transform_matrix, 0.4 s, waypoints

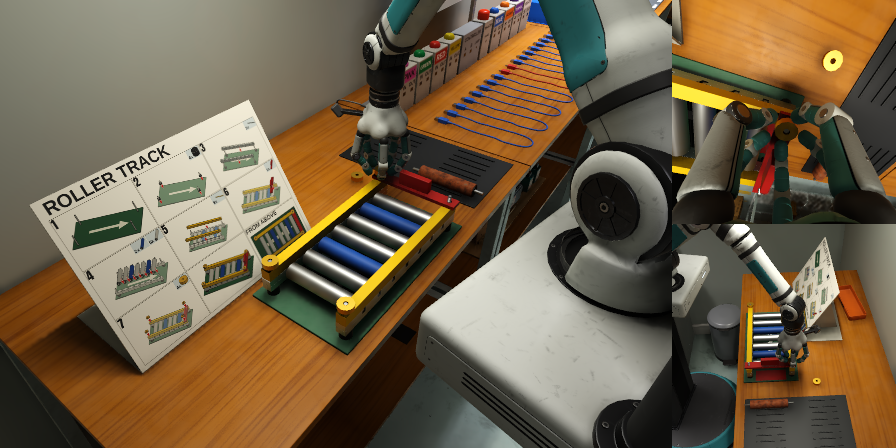R 585 -156 92, 0 -1 -100, -40 -91 1, 35, tips 0 -26 147, 25 -8 146, 16 22 146, -17 16 146, -25 -8 146. Base. Camera -41 500 662, 59 -50 -63, -65 -76 -1
matrix: 0.914 -0.405 -0.001 0.585 -0.405 -0.914 -0.006 -0.156 0.002 0.006 -1.000 0.092; gripper: 0.035; thumb: 0.000 -0.026 0.147; index: 0.025 -0.008 0.146; middle: 0.016 0.022 0.146; ring: -0.017 0.016 0.146; little: -0.025 -0.008 0.146
base: 0.000 0.000 0.000

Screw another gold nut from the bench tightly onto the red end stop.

matrix: 0.897 0.442 0.002 0.585 0.442 -0.897 -0.002 -0.159 0.001 0.002 -1.000 0.091; gripper: 0.037; middle: 0.016 0.021 0.146; ring: -0.015 0.021 0.146
base: 0.000 -0.001 -0.001
